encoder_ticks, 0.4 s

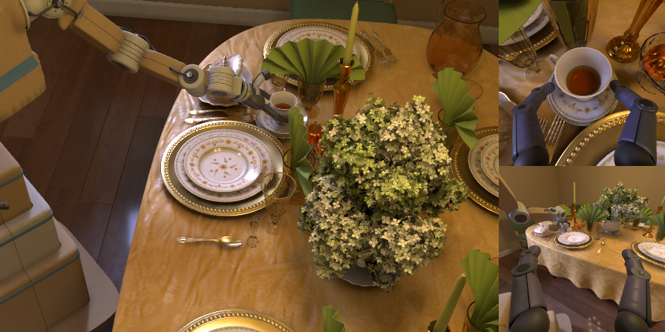R joints -10 20 -8 132 -58 -3 124, 272 -24 242, 31 95 -7, 95 -31 -2, 126, tips 0 -74 146, 0 74 147. L joints 3 35 16 75 19 -62 135, 334 756 65, 17 72 -67, 97 -23 0, 87, tips 0 53 146, 0 -51 147. Torso joints 519. Camera 1383 -291 1396, -51 46 -73, 65 76 3
1932,2273,1959,3551,1391,2009,3455,126,0,-74,146,0,74,147,2080,2449,2234,2906,2267,1341,3579,87,0,53,146,0,-51,147,519

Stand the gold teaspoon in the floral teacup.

1933,2273,1959,3550,1391,2008,3455,126,0,-74,146,0,74,147,2010,2482,2118,3112,2410,1170,3568,67,0,39,139,0,-39,141,519
